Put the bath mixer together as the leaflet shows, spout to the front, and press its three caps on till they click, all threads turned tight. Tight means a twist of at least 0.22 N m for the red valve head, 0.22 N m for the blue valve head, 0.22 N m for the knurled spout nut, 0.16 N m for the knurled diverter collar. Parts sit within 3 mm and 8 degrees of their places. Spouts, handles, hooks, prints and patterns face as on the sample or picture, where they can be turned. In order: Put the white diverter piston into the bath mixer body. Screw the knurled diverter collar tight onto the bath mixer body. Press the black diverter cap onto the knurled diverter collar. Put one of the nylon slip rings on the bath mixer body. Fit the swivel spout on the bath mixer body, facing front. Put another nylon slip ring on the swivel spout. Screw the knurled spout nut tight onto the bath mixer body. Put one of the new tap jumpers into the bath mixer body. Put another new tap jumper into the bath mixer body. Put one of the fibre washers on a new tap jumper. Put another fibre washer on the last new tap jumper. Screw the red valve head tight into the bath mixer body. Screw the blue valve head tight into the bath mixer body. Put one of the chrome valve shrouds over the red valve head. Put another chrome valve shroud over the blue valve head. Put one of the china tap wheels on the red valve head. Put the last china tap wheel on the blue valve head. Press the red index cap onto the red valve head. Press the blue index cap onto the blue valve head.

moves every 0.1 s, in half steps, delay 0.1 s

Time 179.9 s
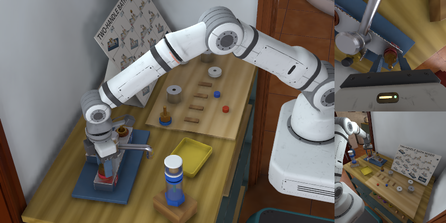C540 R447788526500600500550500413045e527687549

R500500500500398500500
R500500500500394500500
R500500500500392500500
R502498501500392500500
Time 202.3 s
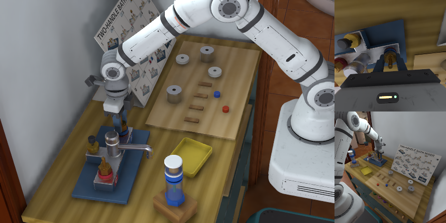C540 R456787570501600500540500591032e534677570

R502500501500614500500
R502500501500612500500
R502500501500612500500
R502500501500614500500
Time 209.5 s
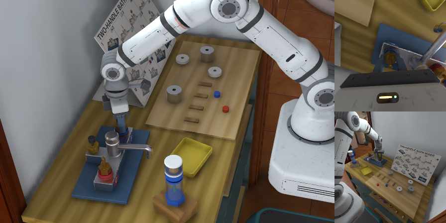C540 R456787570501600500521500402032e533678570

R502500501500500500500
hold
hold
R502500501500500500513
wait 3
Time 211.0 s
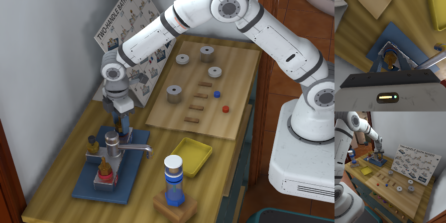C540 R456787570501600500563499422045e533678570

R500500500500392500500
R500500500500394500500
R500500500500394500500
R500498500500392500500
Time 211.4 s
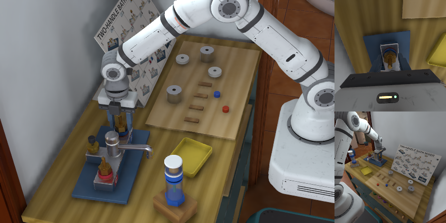C540 R456787570500600500599500487045e533678570

R500498500500392500500
R500500500500394500500
R500500500500394500500
R500500500500394500500
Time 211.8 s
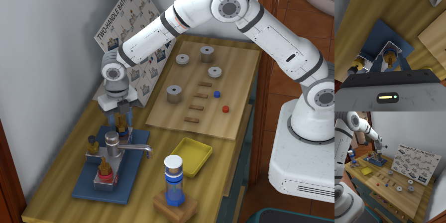C540 R456787570500600500581500559045e533677570

R500500500500392500500
R500500500500392500500
R502500501502392501500
R502500501502394501500
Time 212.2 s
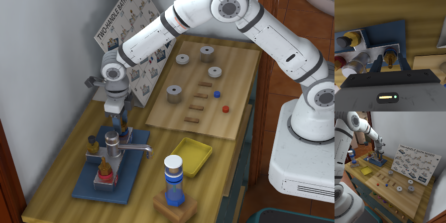C540 R456787570500600499518501598045e533678570

R501498498500394500500
R500500500501394498500
R500500500501392498500
R500500500500392500500
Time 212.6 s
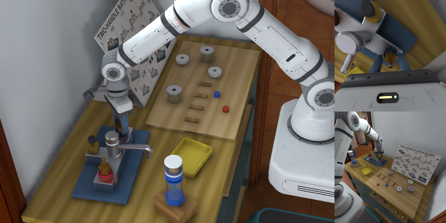C540 R456787570500600500445500584045e533677570

R500498500500400500475
R500498500500436500500
R500500500500474500500
R500500500
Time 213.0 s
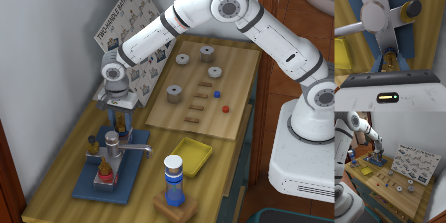C540 R456787570501600500406501533036e533678570

hold
hold
R502500501500508500500
R502500501500542500500
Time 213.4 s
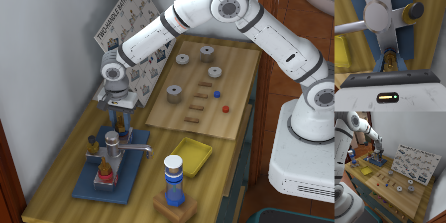C540 R456787570500600500405501531032e533678570

R502500501500580500500
R502500501500602500500
R502500501500606500500
R502500501500606500500
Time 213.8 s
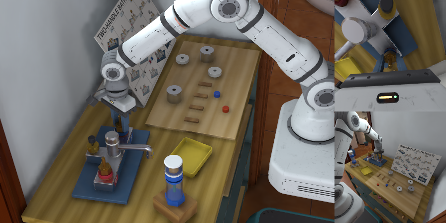C540 R456787570500600500436500577032e533678570

R502500501500606500500
R502500501500606500500
R502500501500606500500
R502500501500606500500
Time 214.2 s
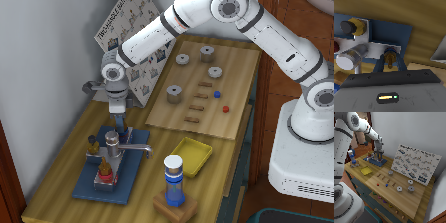C540 R456787570500600500506500600032e533678570

R502500501500606500500
R502500501500606500500
R502500501500606500500
R502500501500606500500
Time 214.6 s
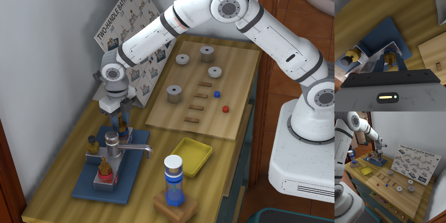C540 R456787570500600500573500569032e533678570

R502500501500606500500
R502500501500606500500
R502500501499606502500
R502500501499606502500
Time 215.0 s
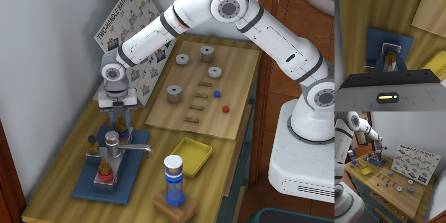C540 R456788570501600500600499501032e533678570

R500500500500602500500
R500500500500584500500
R500500500500562500500
R500500500500540500500
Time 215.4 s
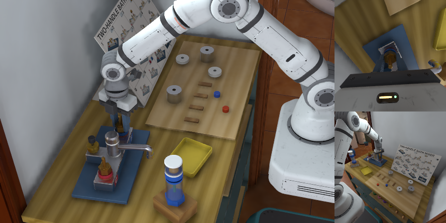C540 R456788570500600500580500440032e533678570

R500500500500526500500
hold
hold
hold
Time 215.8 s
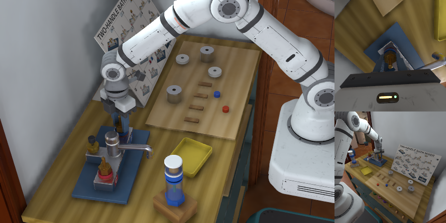C540 R456788570500600500570499429032e533678570

R500498500
R500498500500504500513
hold
hold
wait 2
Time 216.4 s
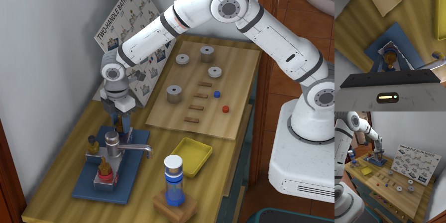C540 R456787570500600500570499428045e533678570

hold
R503494499
R502474501
R502450501
R507424508500494500500
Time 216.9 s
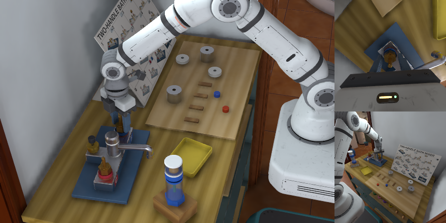C540 R456786570501600500569499428045e534677570

R518416521500488500519
R541446550500478500500
R561490577500468500500
R570520589500464500500
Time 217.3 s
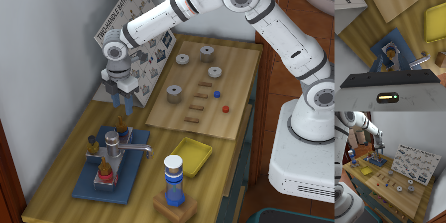C540 R460771575500600500575500434047e542670572

R570528589500464500500
R571532587501464498500
R570532589501464498500
R570534589501464498500
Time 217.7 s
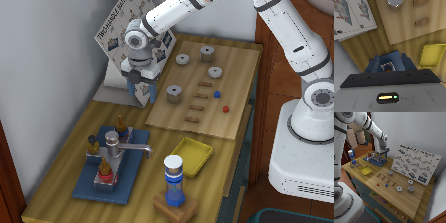C540 R474776593500600499589500455064e550665580

R570532589502464501500
R569532586502464501500
R565530581501466498500
R551524565501472498500
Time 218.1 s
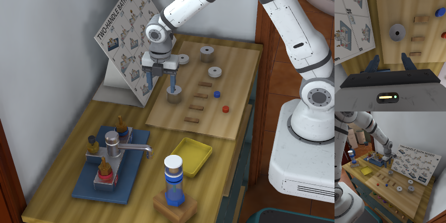C540 R488783611499600500598500480064e555663587

R537518545500480500500
R521508523500490500500
hold
hold
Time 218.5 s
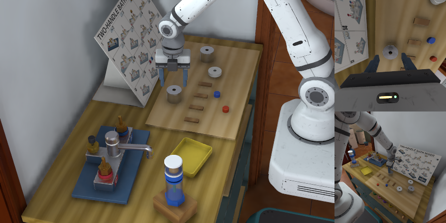C540 R496787622500600499600500495064e557664593

R498500499
hold
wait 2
R498500499
hold
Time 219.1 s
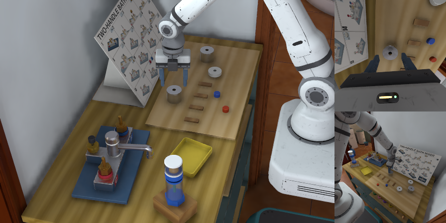C540 R496787622500600499600500495064e557664593

hold
hold
R502524501
R504548502
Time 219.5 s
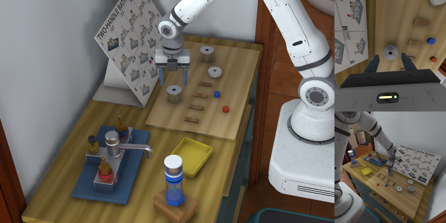C540 R496787622500600500600500494064e556664593

R502558501
R500548500
R501528498
hold
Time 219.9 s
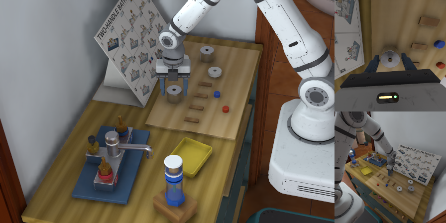C540 R497798622500600499600500494064e551668595

hold
hold
hold
R500500500500500500480
hold
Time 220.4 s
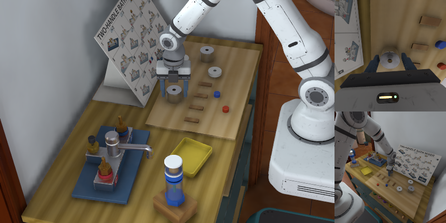C540 R497799622500600500600500494064e550668596

hold
hold
R500494500
R498472499500496500500
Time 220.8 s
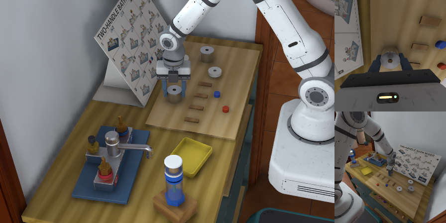C540 R497799622500600500600500494050e550668596

R497446494500492500493
R486424472502488501500
R473416446500484500500
R459428421500480500500
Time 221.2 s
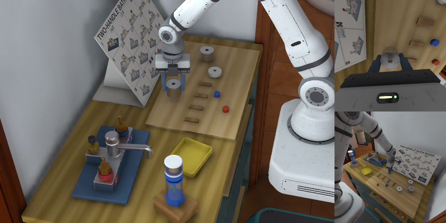C540 R495789620500600500600500499050e555664592

R452446405500478500500
R447460398500478500500
R446464395498480499500
R448464396498480499500
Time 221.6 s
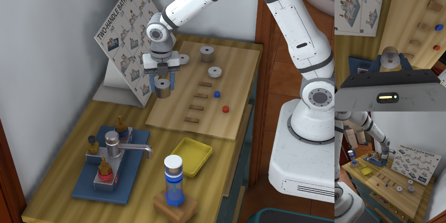C540 R486777601500600501599500514050e557661582

R448466396500480500500
R446466395499480502500
R446466395499480502500
R446466395497478501500
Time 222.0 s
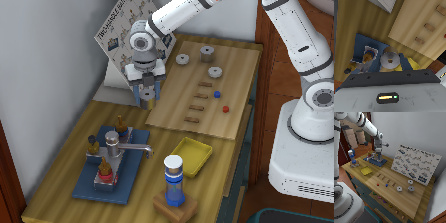C540 R475770580500600501596500528050e554662573

R446466395498478499500
R446466395500480500500
R448468396500480500500
R446474395499480502500
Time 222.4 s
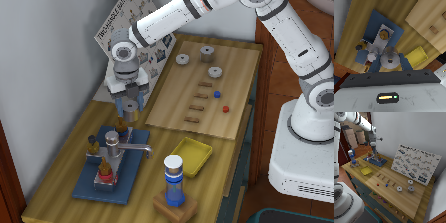C540 R464763558501600500591499542050e548666565

R446484395499480502500
R447506398500480500500
R452526405500480500500
R463538430497484501500
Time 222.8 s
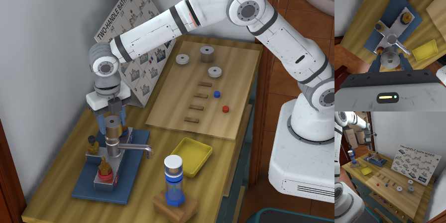C540 R453760536500600501583499555050e540673555

R477538455497488501500
R490524481
hold
hold
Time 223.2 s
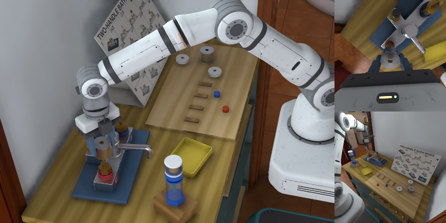C540 R447767526501600500578500562050e533681550

hold
hold
R500516500
R502532501
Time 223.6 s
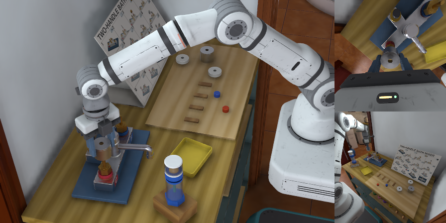C540 R447767526500600500578500562050e533681550

R500544500
R500546500
R502546501
R500544500
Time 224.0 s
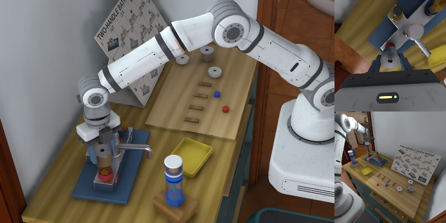C540 R447775526500600500578500562050e531683549

R500544500
R500546500
R500538500
R502528501
